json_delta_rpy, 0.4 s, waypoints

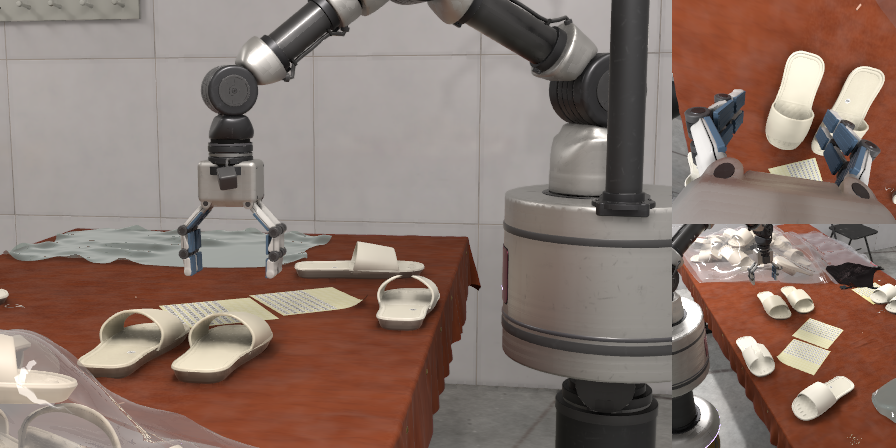R 514 332 147, 0 0 -100, 99 11 0, 108. Camera -63 1650 428, 30 -94 -15, -95 -30 -1

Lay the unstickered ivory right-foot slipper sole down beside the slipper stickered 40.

{"done": true}
